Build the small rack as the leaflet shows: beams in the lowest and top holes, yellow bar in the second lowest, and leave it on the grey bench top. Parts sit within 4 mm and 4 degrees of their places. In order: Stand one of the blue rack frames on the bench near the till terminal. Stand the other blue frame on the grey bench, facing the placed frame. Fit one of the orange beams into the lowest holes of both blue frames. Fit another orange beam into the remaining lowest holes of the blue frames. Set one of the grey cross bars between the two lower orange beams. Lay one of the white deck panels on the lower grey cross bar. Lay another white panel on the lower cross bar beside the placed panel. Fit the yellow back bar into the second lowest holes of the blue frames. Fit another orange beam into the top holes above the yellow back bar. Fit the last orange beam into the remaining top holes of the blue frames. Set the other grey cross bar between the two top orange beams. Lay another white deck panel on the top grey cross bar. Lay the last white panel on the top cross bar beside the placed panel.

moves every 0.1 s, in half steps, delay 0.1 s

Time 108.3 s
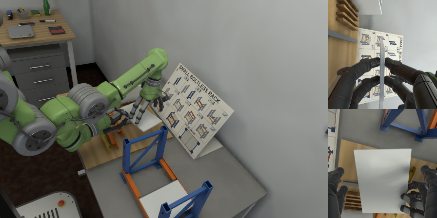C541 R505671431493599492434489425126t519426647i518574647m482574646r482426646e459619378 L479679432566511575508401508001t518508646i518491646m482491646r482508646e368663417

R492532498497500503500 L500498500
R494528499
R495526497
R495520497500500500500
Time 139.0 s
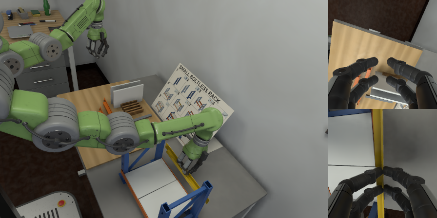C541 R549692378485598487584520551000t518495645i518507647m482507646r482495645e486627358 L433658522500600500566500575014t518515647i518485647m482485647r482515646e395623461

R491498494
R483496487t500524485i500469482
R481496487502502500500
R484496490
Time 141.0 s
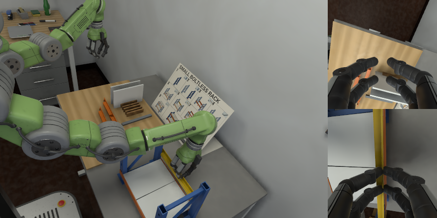C541 R543693374485598488584520551000t518495645i518507647m482507646r482495645e480635355 L433659522500600500566500575014t518515647i518485647m482485647r482515646e395623461

R498504500
hold
hold
R497498497502500499500
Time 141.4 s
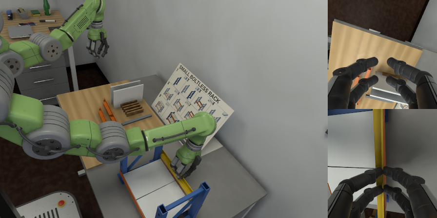C541 R543694374485598487584520551000t518495645i518507647m482507646r482495645e480635355 L433659522500600500566500575014t518515647i518485647m482485647r482515646e395623461

R495496497505500495500
R495494495508500494500
R495494495508500494500
R495494495508500494500
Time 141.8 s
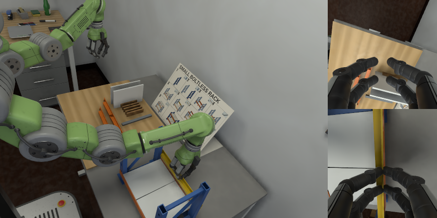C541 R543694374489599490585515551000t518495645i518507647m482507646r482495645e477637354 L433659523500600500566500575014t518515647i518485647m482485647r482515646e395623461

R495494497508500494500
R497494497507498496500
R497494497505498495500t500522487i500467479
R500494498505500495500
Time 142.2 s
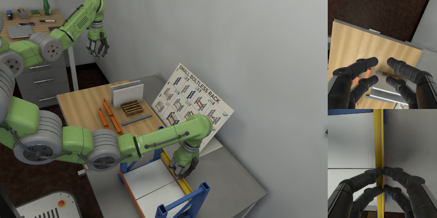C541 R542693373493600495585509552000t518495645i518507647m482507646r482495645e474640352 L433659522500600500566500575014t518515647i518485647m482485647r482515646e395623461

R502494500505500495500
R509496504503498497500
R515498508
R518498511500498500500
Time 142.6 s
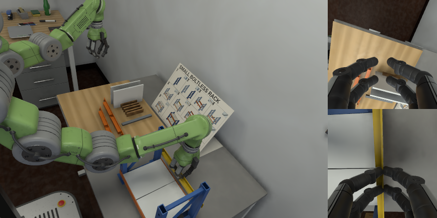C541 R544692374496600498585505553000t518495645i518507647m482507646r482495645e474641351 L433658522500600500566500575014t518515647i518485647m482485647r482515646e395623461

R516498510500496500500
R509498506
hold
hold
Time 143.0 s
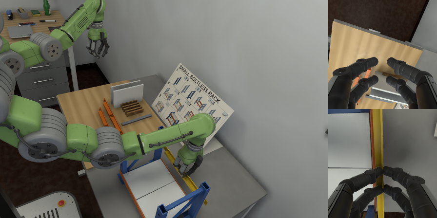C541 R547693376495600498584505554000t518495645i518507647m482507646r482495645e477639353 L433659523500600500566500575014t518515647i518485647m482485647r482515646e395623461

R491496494
R486496490500502500500
R486498488
R488498491
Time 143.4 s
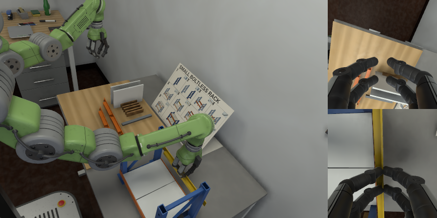C541 R545692375496600498584505554000t518495645i518507647m482507646r482495645e476640352 L433659522500600500566500575014t518515647i518485647m482485647r482515646e395623461

R491498494
Rt500521488i500467478m500468479
hold
hold
hold
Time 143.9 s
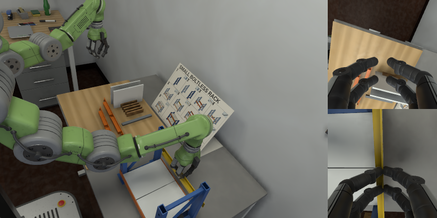C541 R544692374495600498584505554000t518495646i518507647m482507646r482495645e474641351 L433659523500600500566500575014t518515647i518485647m482485647r482515646e395623461

R497496497
R495494495
R493494494
R493496496498500500500
R493498496
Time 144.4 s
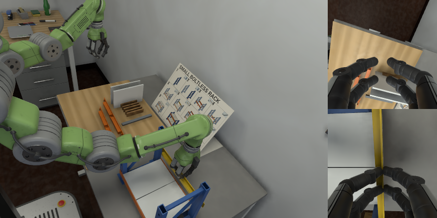C541 R544692374496600498584505554000t518495646i518507647m482507646r482495645e474641351 L433659523500600500566500575014t518515647i518485647m482485647r482515646e395623461

R493502496
hold
R493502496
R493504494
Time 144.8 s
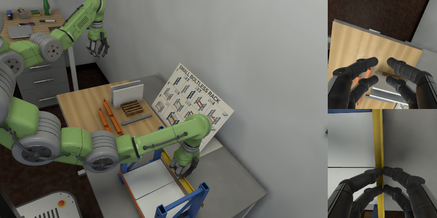C541 R543692374496600497584505554000t518495646i518507647m482507646r482495645e473642351 L433659523500600500566500575014t518515647i518485647m482485647r482515646e395623461

R491504494
R489502493
R486500490
hold
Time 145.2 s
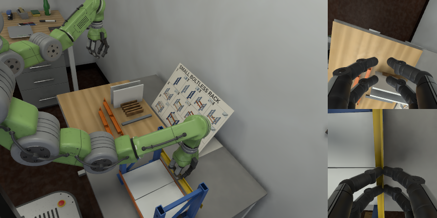C541 R542692373496600497584505553000t518495645i518507647m482507646r482495645e472642351 L433659523500600500566500575014t518515647i518485647m482485647r482515646e395623461

hold
R495504497500500500500
R496508499t500520489m499467479r499532477
R498512500
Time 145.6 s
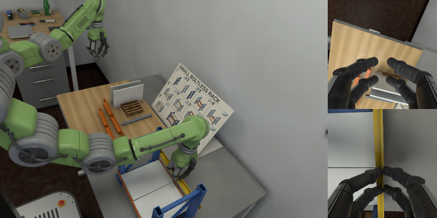C541 R541693372496600498585505553000t518495645i518507647m482507646r482495645e471643350 L433659523500600500566500575014t518515647i518485647m482485647r482515646e395623461

R499510498i499466477r499532477
hold
hold
R498498500
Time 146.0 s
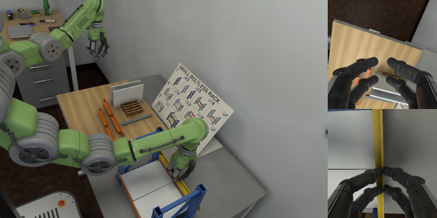C541 R541695372496600497585505553000t518495646i518507647m482507646r482495645e471644350 L433659523500600500566500575014t518515647i518485647m482485647r482515646e395623461

hold
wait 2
R511496507
R521498516
R521506530
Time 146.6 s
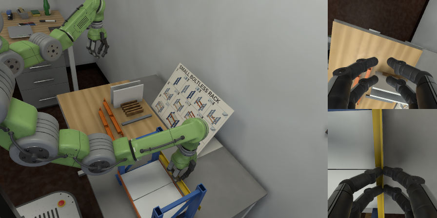C541 R542695373496600497585505553000t518495646i518507647m482507646r482495645e472643350 L433658522500600500566500575014t518515647i518485647m482485647r482515646e395623461

R514520543
R503532563500502498500
R498542574500504498500t501520489i499466476m499467478r499532477
R502546566
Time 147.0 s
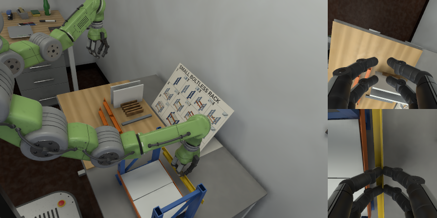C541 R545699382495600497585506553000t518495646i518507647m482507646r482495645e476639355 L433659522500600500566500575014t518515647i518485647m482485647r482515646e395623461

R509546548e527458532
R510540525
R506530510
R500524500
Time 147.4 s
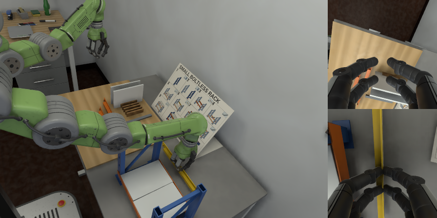C541 R547709393495600497585506552000t519495646i518507647m482506646r482495645e481632362 L433658523501600500566500575014t518515647i518485647m482485647r482515646e395623461

R499518498502500499500
R497514497
R497510497
R499504498
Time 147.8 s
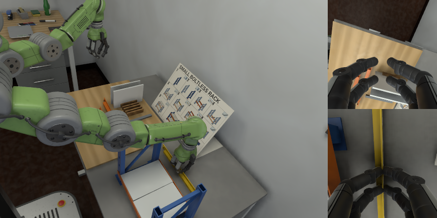C541 R547714394496600498586505552000t519495646i518507647m482506646r482495645e482631363 L433659522500600500566500575014t518515647i518485647m482485647r482515646e395623461

hold
hold
R497504497t500515493i499473484m499474485r499526484
Rt500505498i500490496m500490496r500509496
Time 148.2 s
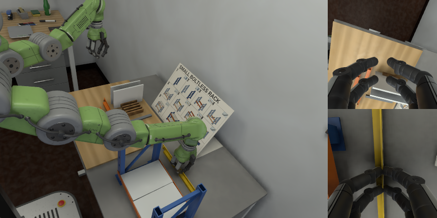C541 R548714394496600498585505552000t519495646i518506647m482507646r482495645e483630363 L432659523500600500566500575014t518515647i518485647m482485647r482515646e395623461

Rt500499500i500501500m500501500r500499500
Rt500499500i500501500m500501500
Rt500498500i500502500m500502500r500499500
Rt500498500i500502500m500502500r500499500
Rt500494500i500507499m500506499r500494500
Rt500487501i500511500m500510500r500487501
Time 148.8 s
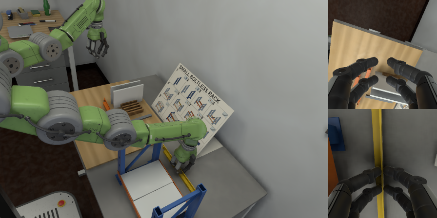C541 R548714394496600498586505552002t518492646i518510647m482510647r482492645e483629363 L432659523500600500566500575014t518515647i518485647m482485647r482515646e395623461

Rt500485501i500509500r500485501
Rt500486501r500485501
Rt500495501r500487502
Rt500502501
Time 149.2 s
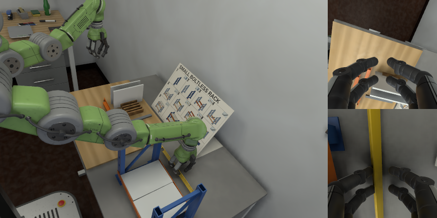C541 R548715394496600498586505552027t518476646i518519647m482519647r482478646e483630363 L433659523500600500566500575014t518515647i518485647m482485647r482515646e395623461

Rt500504500r500502501
R497496497r500506500
Rr500507500
Rt500501500
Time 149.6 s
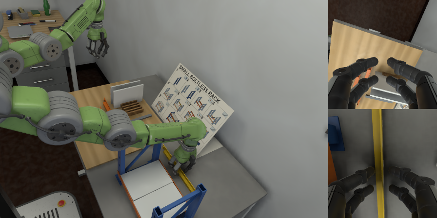C541 R548715394496600498586505552024t518480647i518519647m482519647r482477647e483630363 L433659523500600500566500575014t518515647i518485647m482485647r482515646e395623461

hold
hold
hold
R495498497500500498500
R491500496503500495500
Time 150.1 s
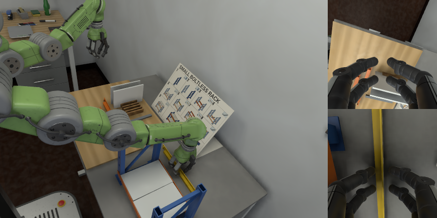C541 R548715394496600498586505552023t518481647i518519647m482519647r482480647e483630363 L433659523500600500566500575014t518515647i518485647m482485647r482515646e395623461

R489500495503500495500
R491500496503500495500
R493506496
R495512497500500498500
